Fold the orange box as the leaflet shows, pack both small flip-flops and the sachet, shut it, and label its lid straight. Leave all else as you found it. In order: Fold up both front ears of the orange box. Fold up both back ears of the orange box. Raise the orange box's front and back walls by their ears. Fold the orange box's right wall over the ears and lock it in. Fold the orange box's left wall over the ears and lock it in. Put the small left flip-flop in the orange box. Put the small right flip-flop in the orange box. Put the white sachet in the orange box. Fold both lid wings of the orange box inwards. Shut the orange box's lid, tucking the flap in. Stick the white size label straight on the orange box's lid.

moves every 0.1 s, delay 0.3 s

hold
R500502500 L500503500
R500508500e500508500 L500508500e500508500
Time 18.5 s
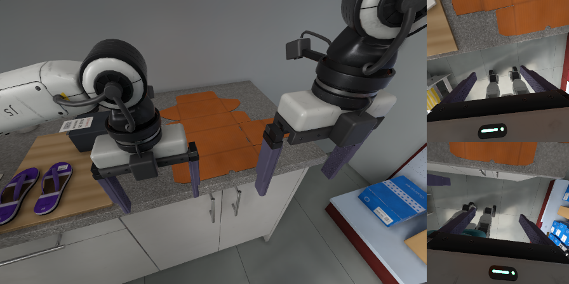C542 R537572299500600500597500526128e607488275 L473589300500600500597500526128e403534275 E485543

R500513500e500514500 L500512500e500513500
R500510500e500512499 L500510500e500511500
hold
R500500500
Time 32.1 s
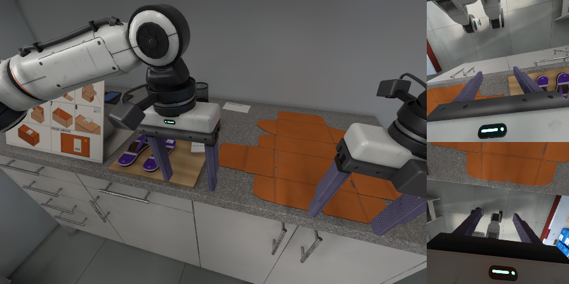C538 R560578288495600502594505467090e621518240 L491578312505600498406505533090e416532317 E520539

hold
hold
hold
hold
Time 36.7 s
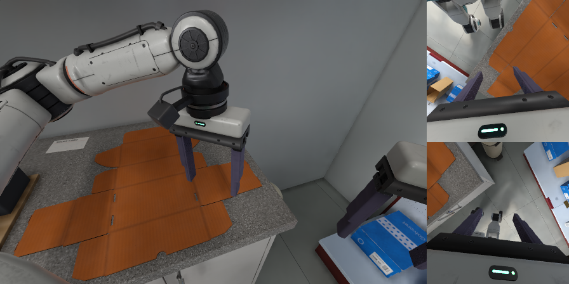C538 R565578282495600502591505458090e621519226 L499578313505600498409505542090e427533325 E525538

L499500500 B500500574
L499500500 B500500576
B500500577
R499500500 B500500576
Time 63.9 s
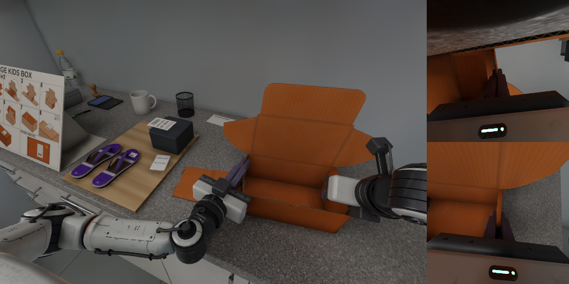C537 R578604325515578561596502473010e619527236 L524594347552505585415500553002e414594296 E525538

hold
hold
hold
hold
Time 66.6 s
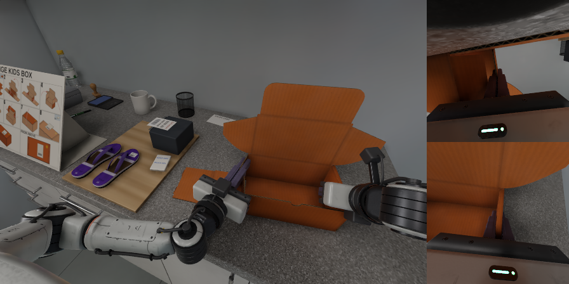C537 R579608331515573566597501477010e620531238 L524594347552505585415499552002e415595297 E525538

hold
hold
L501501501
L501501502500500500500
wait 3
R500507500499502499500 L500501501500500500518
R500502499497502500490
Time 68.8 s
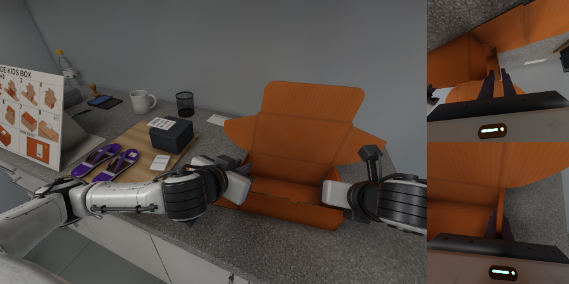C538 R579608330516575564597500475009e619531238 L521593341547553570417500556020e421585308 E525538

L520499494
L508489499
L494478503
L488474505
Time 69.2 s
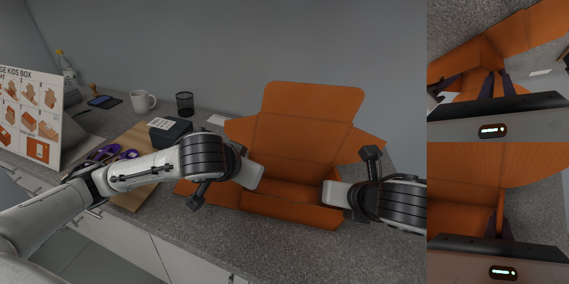C538 R579608330516575564597500475009e619531238 L525592337541571558418500557020e434581314 E525538

L489476504e497483508
L493485503e495484507
L496494502e496489504
Le497494502
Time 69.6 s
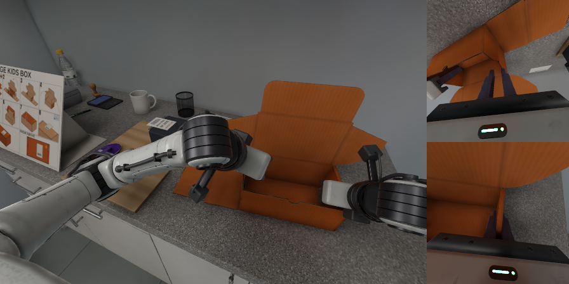C538 R579608330516575564597500475009e619531238 L525584337541571558418500557020e437577317 E525538

L500500500
hold
hold
R500500500500500501500 L492500503491488493480e492488504
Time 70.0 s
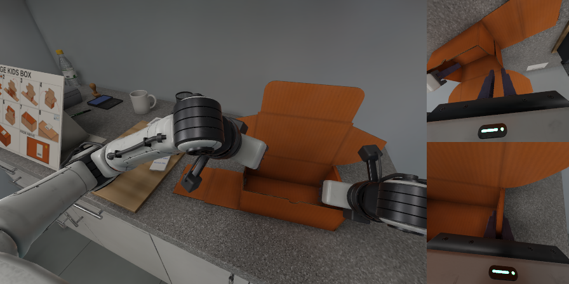C538 R579608330516575564597500475009e619531238 L523580338541571558418500557020e435572319 E525538

R500500500500500502500 L483500505482476486500e484478506
R500500500500500502500 L480500505479472484500e482480504
R500500500500500502500 L481500505479472484500e482486501
R501500500501500502500 L482500505480472484500e480488500
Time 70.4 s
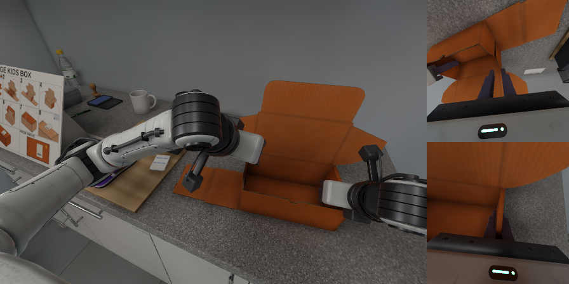C538 R579608330516575564597501475009e619531238 L520580339539573556412511546020e433570320 E525538

R501500500501500503500 L482500505480472484500e481492498
R500500500 L481500504479471484500
R500500500500500502500 L482499504479471484500
R500500500500500502500 L482500505480472484500
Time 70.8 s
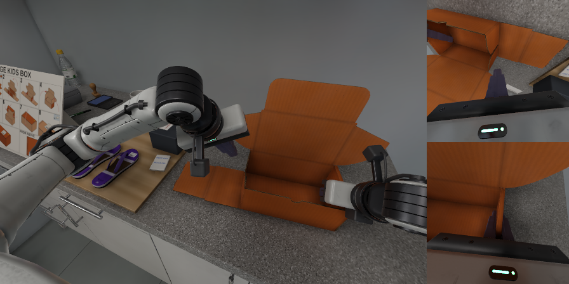C538 R579608330513575565597504475009e620531237 L512580341536580548409542498000e425563321 E525538

R500500500501500503500 L483500504480472484500
L483500504480472484500
R500500500500500502500 L483501504479472484500
R500500500500500503500 L481502502477473487500
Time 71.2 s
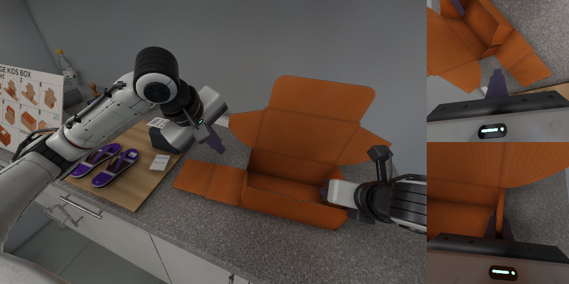C538 R579608329511575565597507475009e620531235 L504579343538585538434553447000e417564318 E525538

L479503501475473490500
R500500500501500502500 L479504500474474492500e482494492
R500500500501500503500 L478505498473475493500e481491492
L478504498472475494500e485496492
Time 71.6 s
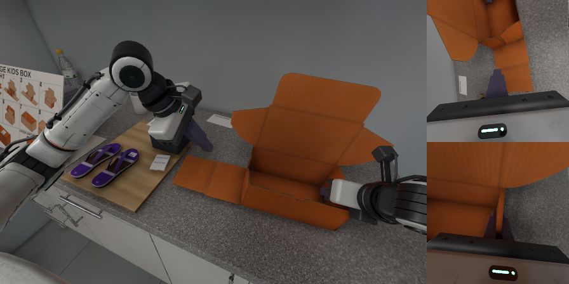C538 R579608329508575565596510475009e621532233 L496580344543586526476539411000e410568313 E525538

R501500500500500502500 L479505498472475494500
R501500500500501502500 L479504498472475493500
R500500500501501503500 L480504497472475493500
L480504498472475493500
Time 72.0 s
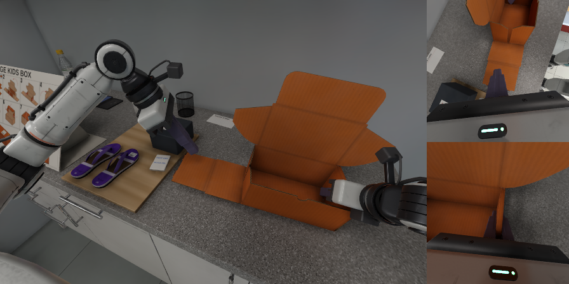C538 R579608329506575566596513476009e622533232 L486582344547588506516498401000e402566310 E525538

R500500500500500502500 L480504499472475494500
R500500500500500502500 L480503499472475494500
R500500500501500503500 L480503499472475493500
L480502500472475493500
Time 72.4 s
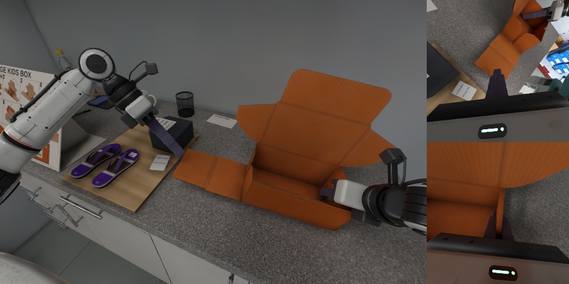C538 R579608330505574567595517475009e623533231 L477584343557581489548455425000e394566303 E525538

R500500499500500502500 L482505501474477494500
R500500500 L491521500485486496500e492508484
L502535499495496499500
L516530496
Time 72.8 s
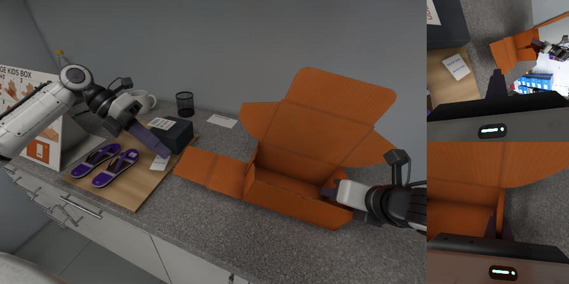C538 R579608330502574567595520475009e623534230 L468585342572567482562427473000e386565295 E525538

L527516493
L529504492
L525498493501500500540
R499500500499500495500 L514497497501500500540
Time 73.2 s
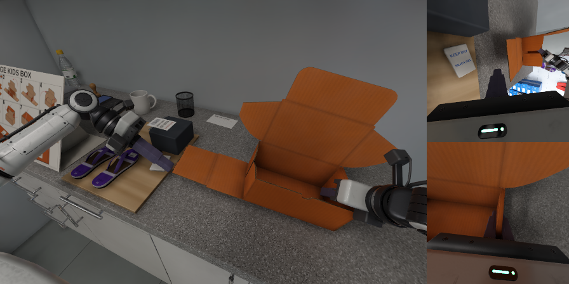C538 R579608329502574567595520475009e624534229 L471597341574564481562423485000e385570290 E525538

R499500500497500489500 L505498500500500500540
R498500500497500487500 L509495503500500500540
R499500501497499488500e488489519 L519491505500500500540
R499500500498499493500 L527488504499500498540
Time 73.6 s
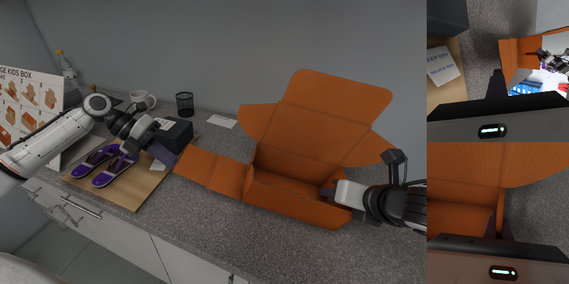C538 R579608330506575566596515475009e623534231 L480596339574565481563424484000e388573292 E525538

R499500500 L531489503499500496526
L534494498499500495500
R499500500500499500500 L536498494499499496500
L536499491499499496500
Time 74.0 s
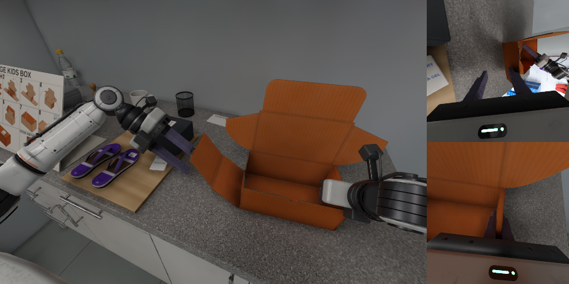C538 R579608330517575563597500474009e618530238 L489592341575563480561422485066e393575297 E525538

L535498491500500497500
L533499491
L531498492
L528499492501500503500
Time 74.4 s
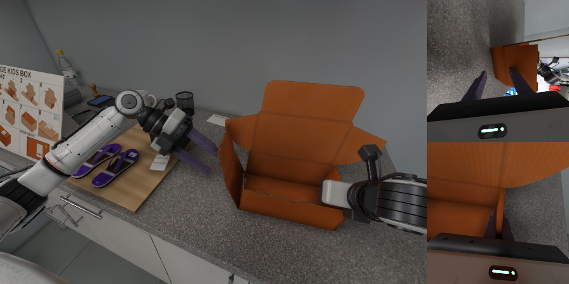C538 R579608330517575564597500475009e618530238 L505591338579558480556418486066e402580301 E525538

L526500493501500506495
L524501494502500507500
L523503494502500509491
L515508496503500514500
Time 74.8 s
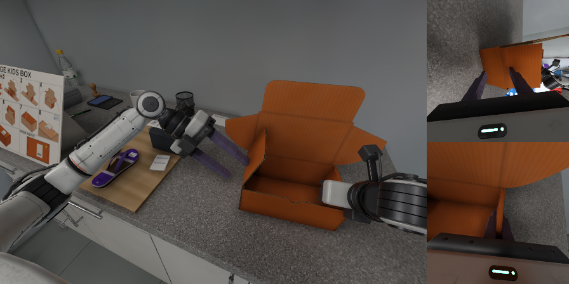C538 R579608330516575564597500475009e619530238 L518590335577560480558420485065e411582306 E525538

L505512499505500519495
L501512499506500521500
L500512500506500521496
L499512501505500521500
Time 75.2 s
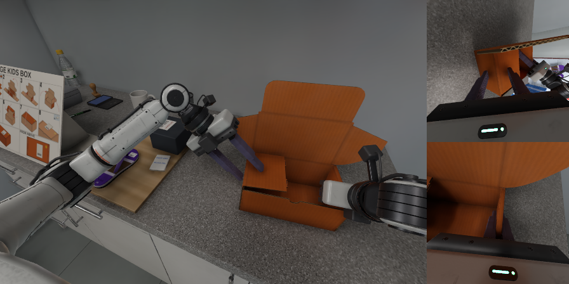C538 R579608330517575564597500475009e618530238 L525592333565574483571432482053e421579313 E525538

L500512500505500522495
L499511500506500522500e531475512
L500511500506500521495e528469511
L499510500505500521496e529466509
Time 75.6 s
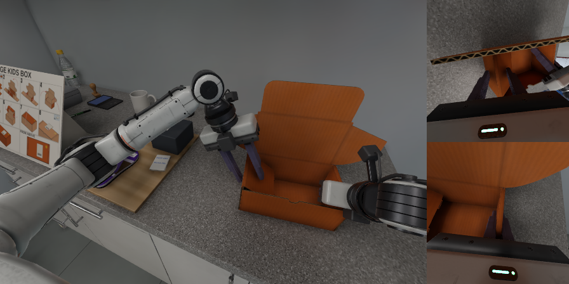C538 R579608330517575564597500475009e618530238 L525597333538592490589460478044e434571320 E525538

L500509500505500519500e530467506
L499506500503500511500
L499503500501500503500
hold
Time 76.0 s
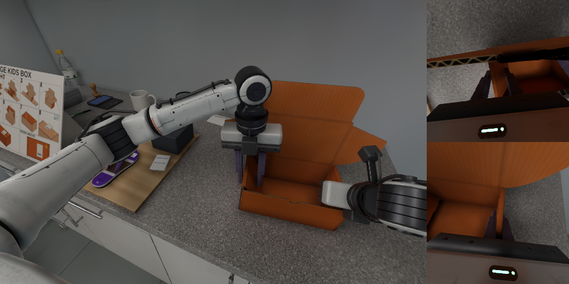C538 R579608330517575564597500475009e618530238 L525600333506600498597494476039e448557325 E525538

hold
hold
hold
hold
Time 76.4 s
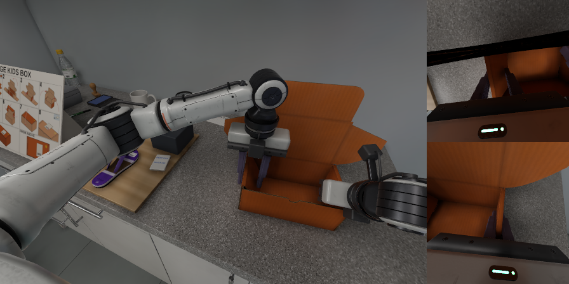C538 R579608330516575564597500475009e618530238 L525601333500600501597500476040e453553325 E525538

L497500501500500500488
L495500502500500500478e494495501
L494500502e493491502
L494500501500500500469e493492502
L493501501e493497501
L493502503501500502492
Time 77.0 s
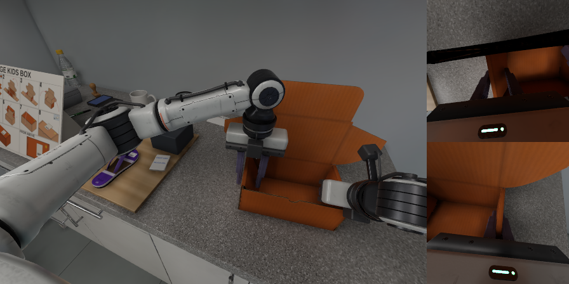C538 R579608330516575563597500475009e618530239 L524602333500600500597500476040e451552325 E525538

L496505507509500501500
L499508512519499498500
L501510515523499496504
L503509515523500495500
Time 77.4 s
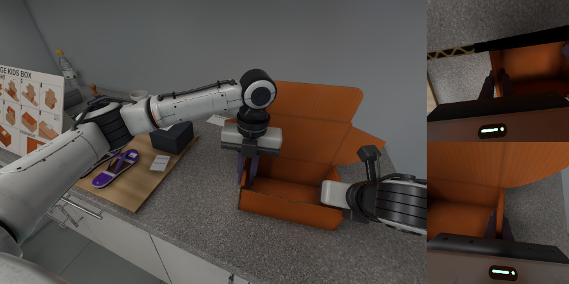C538 R578608330517575564597500475009e618530239 L522602334503600501597498475015e447551326 E525538

L503506515523500495500
L503505514523499495500
L503505514522499495500e499505499
L503504512520500495500e500505499
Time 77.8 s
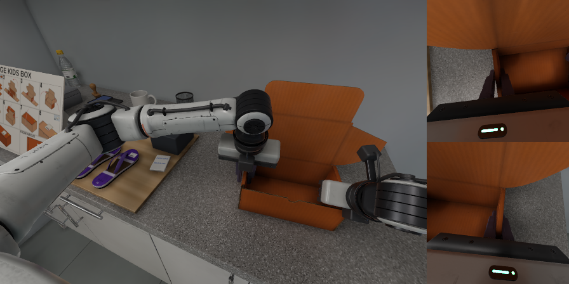C538 R579608330517575564597500474009e618530239 L522605339508595531597499475016e443552326 E525538

L502502507513500497500
L500501503505500499500
hold
hold
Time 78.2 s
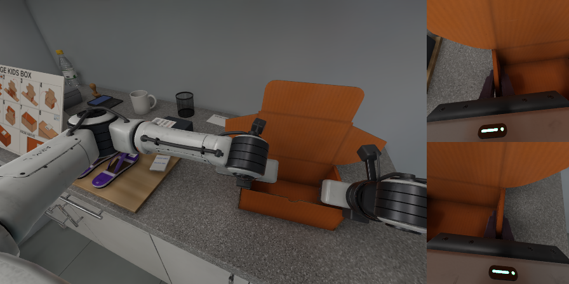C538 R579608330517575563597500474009e618530239 L524606345515578560597500475016e442554325 E525538

L501500503500501500500
L502500506500502500491
hold
hold
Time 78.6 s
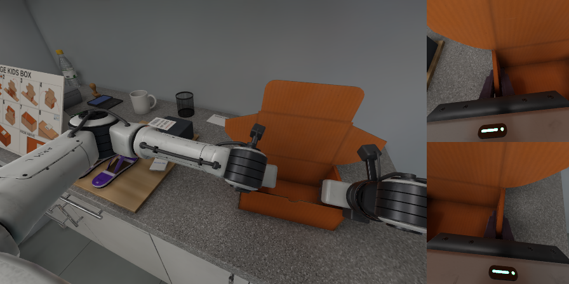C538 R579608330517575563597500475009e618530239 L524606345516575564597500475016e442555325 E525538

L499500501
L501500501500501500500
hold
L500500500
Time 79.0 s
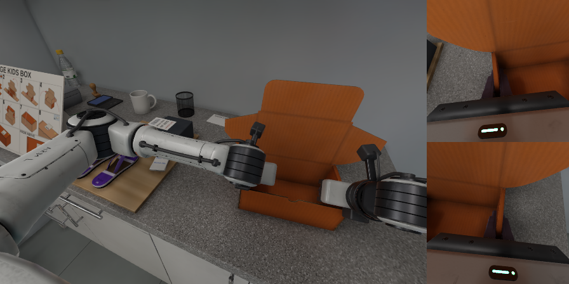C538 R579608330517575563597500474009e618530239 L525606347517576563597500474009e441555325 E525538

L500502501502500499500
L500504501503501499500
L500508501
L500512502502500500500
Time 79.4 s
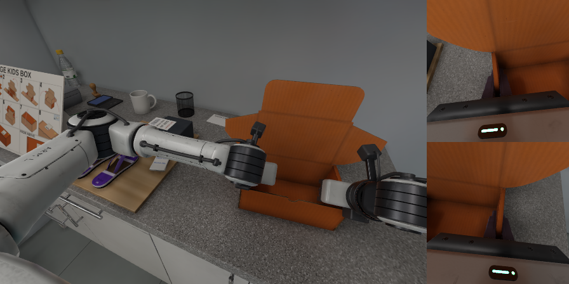C538 R579608330517575563597500474009e618530239 L525606347517576563596500474009e441555325 E525538

L500517502
L500520502502500500500
L499520502
hold
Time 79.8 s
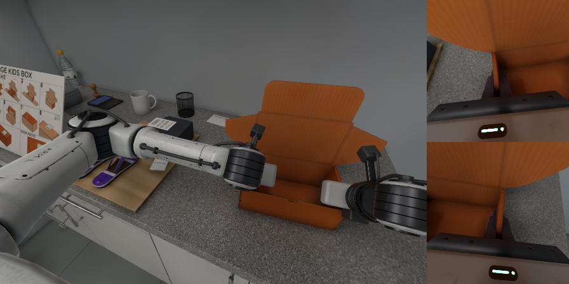C537 R579608330518574564596499474009e618530239 L525606348518574565596500473009e441556326 E525538

hold
hold
hold
R499501505499499501509 L499512500498500501500
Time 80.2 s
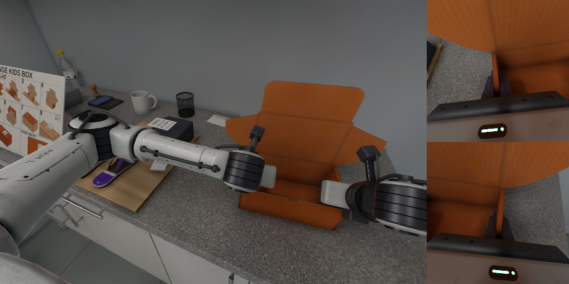C537 R579608330518574564596499474009e618531240 L525607348519573566596499473009e441556326 E525538

R499501508498501501500 L498507498496501502500
R494500501499505501500 L496505498497505501500
R488500490500511501500 L493505497498510500500
R485500483500513501500 L493505495498513500500e473493499
